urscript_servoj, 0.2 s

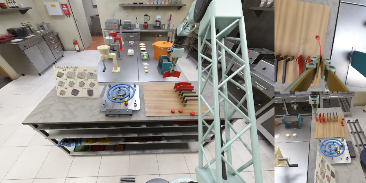R joints 10 48 71 -1 60 -100, 969 -167 188, 1 -2 -100, 100 0 1, 3. Torso joints 169. Camera 64 208 726, 74 -2 -67, -3 -100 0
servoj([0.1714, 0.8431, 1.2362, -0.0147, 1.0452, -1.7390])
rq_move(251)
set_torso([0.169])

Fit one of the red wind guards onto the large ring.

servoj([0.1146, 0.8302, 1.2627, -0.0036, 1.0395, -1.6882])
rq_move(255)
